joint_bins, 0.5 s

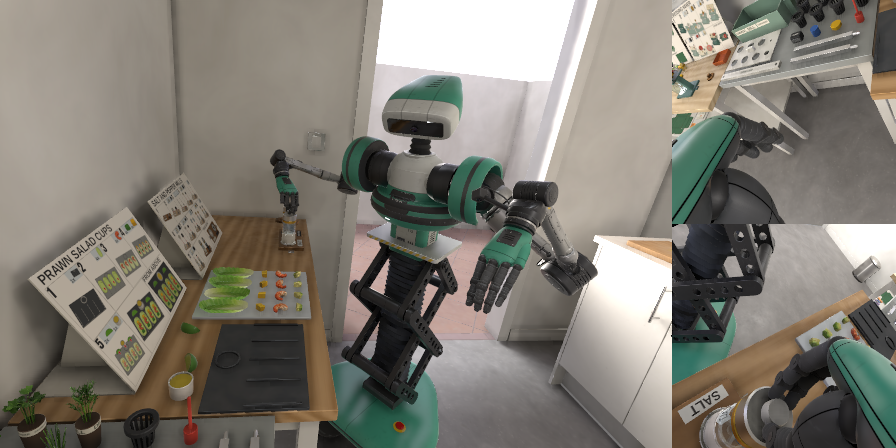R joints -49 36 76 114 106 -114 -93, 134 -493 951, 1 0 -100, 22 97 1, 19, tips 15 30 125, 24 64 126, 6 63 126, -10 40 66, -22 39 60. L joints -6 56 43 134 67 -97 18, 371 386 1064, 0 0 -100, -100 0 0, 96, tips 15 12 123, 21 -106 124, 4 -106 125, -13 -107 122, -28 -104 102. Torso joints 270. Base. Camera 1053 570 1397, -71 -62 -33, -68 73 10

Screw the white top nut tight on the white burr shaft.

128 128 129 129 128 128 128 3 131 150 118 126 117 124 128 119 122 128 128 124 129 128 125 128 128 128 128 128 128 127 255 128 128 128 128 128 128 128 128 128 128 128 128 128 128 128 128 128 128 128
